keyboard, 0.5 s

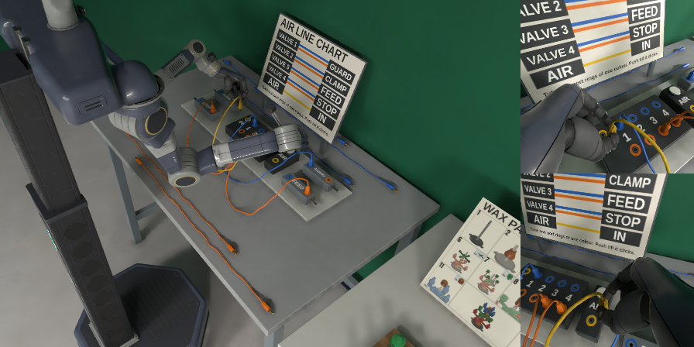R 87 978 1151, -37 82 44, 76 0 65, 2, tips 15 36 124, 16 60 125, 6 45 62, -11 43 56, -22 42 51. L -60 992 1384, 24 82 -52, -91 0 -42, 2, tips 16 -35 124, 16 -60 125, 6 -45 62, -10 -43 55, -22 -42 50. Base. Camera 1980, 1 70 72, 100 -1 0

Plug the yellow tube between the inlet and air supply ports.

R> a17 f36 w20 e7 x2 L> d23 f19 w19 k1 q16 x2 thumb -1 2 1 index 0 -2 0
